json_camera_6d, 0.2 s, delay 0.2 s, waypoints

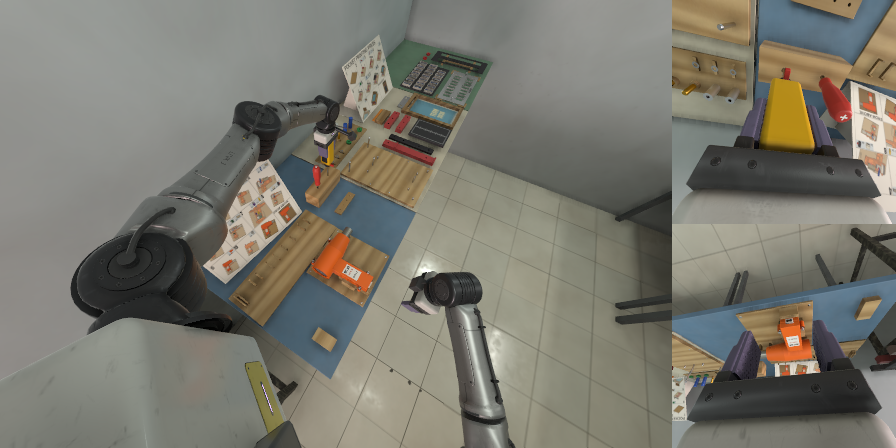R 225 204 647, -22 36 91, -52 74 -42, 66. L -36 -299 902, -1 49 87, -50 75 -42, 42. Base. Head 59 61. Camera 1709, 0 -49 -87
{"right": {"position": [0.225, 0.204, 0.647], "rotation": [0.823, 0.567, -0.027, -0.525, 0.742, -0.418], "gripper": 0.066}, "left": {"position": [-0.036, -0.299, 0.902], "rotation": [0.865, 0.440, -0.239, -0.501, 0.754, -0.425], "gripper": 0.042}, "base": [0.000, 0.000, 0.000], "head": [1.021, 1.057]}

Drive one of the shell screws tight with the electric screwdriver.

{"right": {"position": [0.225, 0.185, 0.613], "rotation": [0.823, 0.567, -0.027, -0.524, 0.742, -0.419], "gripper": 0.066}, "left": {"position": [-0.036, -0.319, 0.865], "rotation": [0.866, 0.440, -0.239, -0.501, 0.755, -0.424], "gripper": 0.032}, "base": [0.000, 0.000, 0.000], "head": [1.021, 1.057]}
